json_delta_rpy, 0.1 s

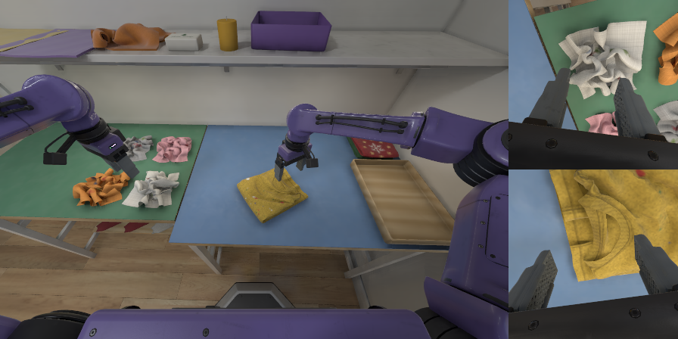R 507 -124 93, -1 0 -100, -50 87 1, 85. L 442 372 182, 0 0 -100, 42 91 0, 50. Base. Head 0 50. Camera 127 0 556, 64 0 -77, 0 -100 0

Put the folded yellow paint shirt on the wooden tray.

{"right": {"position": {"x": -0.1, "y": 0.1, "z": -8.5}, "rotation": {"roll": 0.6, "pitch": 0.6, "yaw": 0.0}}}
